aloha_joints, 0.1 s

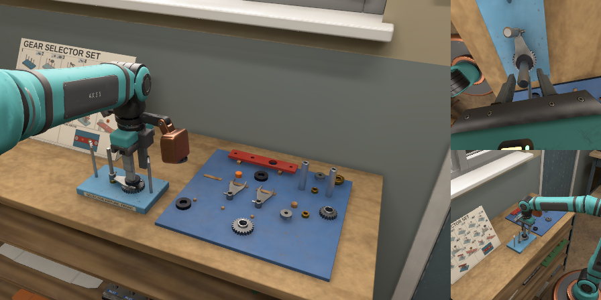R joints 7 -9 115 0 74 100, 553 -60 83, 0 0 -100, 96 -29 0, 44. Base. Camera -205 -328 619, 85 6 -52, 9 -100 3
[0.120, -0.154, 2.002, -0.003, 1.292, 1.749, 0.40, 0.000, 0.000, 0.000]

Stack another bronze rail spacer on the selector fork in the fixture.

[0.249, -0.183, 2.011, -0.003, 1.314, 1.663, 0.27, 0.000, 0.000, 0.000]
